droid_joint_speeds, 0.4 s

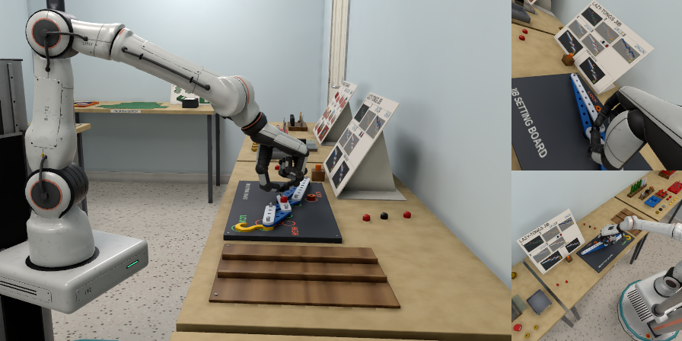R joints -23 -2 115 20 37 -54, 532 287 37, 4 4 -100, 68 73 5, 2, tips 25 49 154, 26 81 156, 9 64 90, -14 61 79, -31 60 72. Torso joints 300. Base. Camera 937 -797 372, -40 89 -24, 91 41 1

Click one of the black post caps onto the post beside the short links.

[0.00, 0.03, 0.05, 0.09, -0.09, -0.06, 1.00, 0.000, 0.000, 0.000, 0.000, 0.000, 0.000, 0.000, 0.000, -0.003, 0.000, 0.000, 0.000, 0.000, 0.000, 0.000, 0.000, 0.000, 0.000, 0.000]
